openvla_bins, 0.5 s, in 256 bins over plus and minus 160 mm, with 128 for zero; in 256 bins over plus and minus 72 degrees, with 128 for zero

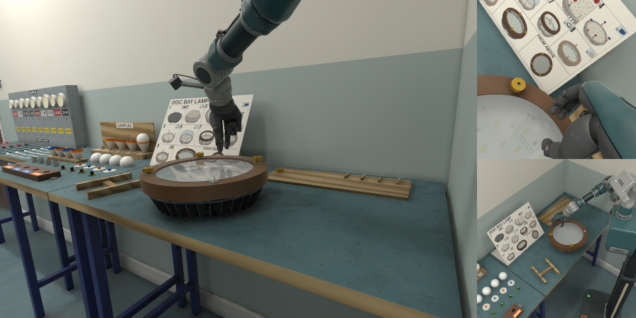R -46 -37 773, 4 98 20, 16 -20 97, 36, tips 15 21 124, 24 72 125, 7 72 125, -10 40 66, -22 39 59. Base. Camera 249, -5 -98 -21

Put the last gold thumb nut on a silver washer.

214 122 184 129 157 134 94 128 128 128 128 128 128 128 128 128 128 128 128 128 128 128 128 128 128
